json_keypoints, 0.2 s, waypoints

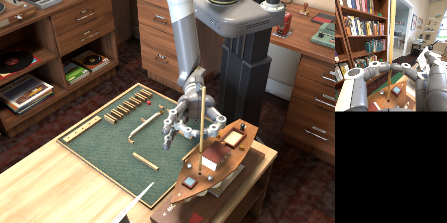R 496 562 1121, 42 91 0, 91 -42 0, 0, tips 0 -14 158, 30 95 176, 0 9 160, -30 96 176. Base. Camera 888 1158 1806, -34 -69 -64, -89 46 -2
{"arm": {"points": [445.1, 452.8, 1120.7, 486.9, 565.8, 1120.5, 505.0, 557.3, 1120.5], "thumb": [0.0, -14.2, 158.2], "index": [30.3, 95.1, 175.9], "middle": [0.0, 9.0, 160.2], "ring": [-30.3, 95.7, 175.7]}, "base": [0.0, 0.0, 0.000]}

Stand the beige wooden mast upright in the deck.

{"arm": {"points": [444.5, 452.6, 1112.7, 487.2, 565.2, 1112.0, 505.6, 556.4, 1111.9], "thumb": [0.0, -9.2, 155.1], "index": [30.3, 94.8, 176.1], "middle": [0.0, 1.2, 156.0], "ring": [-30.3, 94.9, 176.6]}, "base": [0.8, 0.1, 0.000]}
